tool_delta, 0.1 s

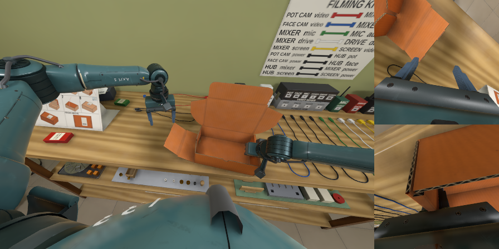R 294 486 315, 11 88 47, -97 0 23, 10. L -110 380 416, -4 100 0, -97 -4 -23, 86. Base. Head 12 44. Camera 509, 0 69 72, 100 0 0

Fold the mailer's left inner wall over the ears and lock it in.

R504498512500499500499 L477531538498498546500 B500500500
